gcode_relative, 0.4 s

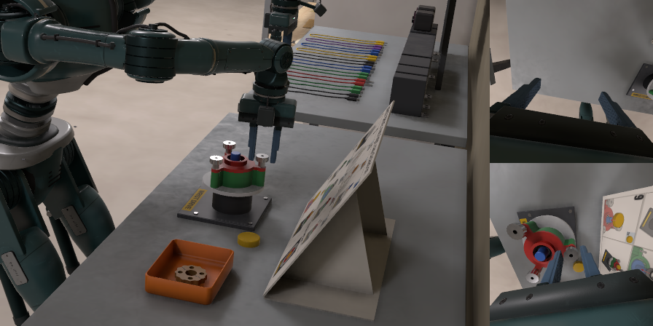R 506 -34 957, -2 0 -100, 99 16 -2, 33. L 440 352 1062, 0 0 -100, 0 -100 0, 110. Base. Camera 841 -1533 1540, -22 90 -37, 96 27 8

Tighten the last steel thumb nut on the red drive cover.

T1 G91 G1 X0.0 Y0.0 Z0.0 A0.7 B-0.2 C50.6 S33.1
